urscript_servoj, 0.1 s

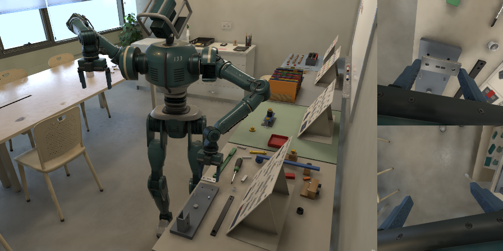R joints -20 138 36 107 -45 84 -142, 390 -253 485, 0 0 -100, 0 100 0, 110. L joints 75 52 -110 101 -116 54 -133, 452 251 81, 19 -4 -98, 23 97 0, 71. Torso joints 496. Base. Camera 1547 382 925, -87 -17 -46, -18 98 -3
servoj([-0.3426, 2.4077, 0.6368, 1.8638, -0.7907, 1.4688, -2.4735]) # right
rq_move(0) # right
servoj([1.3144, 0.9124, -1.9150, 1.7701, -2.0290, 0.9393, -2.3227]) # left
rq_move(89) # left
set_torso([0.496])
set_base([0.000, 0.000, 0.0000])

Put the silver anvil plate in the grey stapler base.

servoj([-0.3415, 2.4065, 0.6367, 1.8660, -0.7904, 1.4685, -2.4724]) # right
servoj([1.2615, 0.8469, -1.9200, 1.6800, -2.0606, 0.8920, -2.3233]) # left
rq_move(109) # left
set_base([0.000, 0.000, -0.0001])
